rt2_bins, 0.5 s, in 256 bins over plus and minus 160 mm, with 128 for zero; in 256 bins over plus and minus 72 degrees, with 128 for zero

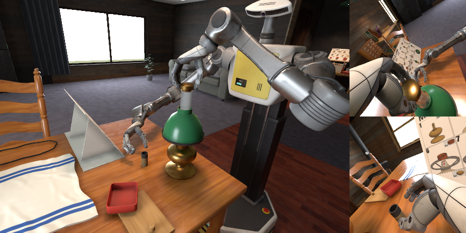R 664 -177 827, -1 87 -50, 100 0 0, 49, tips 13 18 134, 25 83 136, 7 83 135, -11 84 131. L 542 -7 1152, -1 0 -100, -53 85 0, 50, tips 13 -19 134, 25 -85 136, 7 -86 135, -11 -79 132. Base. Camera 1005 504 1317, -57 -72 -40, -79 61 5

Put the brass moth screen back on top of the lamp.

0 128 128 128 128 128 128 135 128 128 128 128 128 128 128 128 128 128 128 128 128 128 123 128 128 126 167 128 128 128 128 128 128 128 128 128 128 128 128 128 128 128
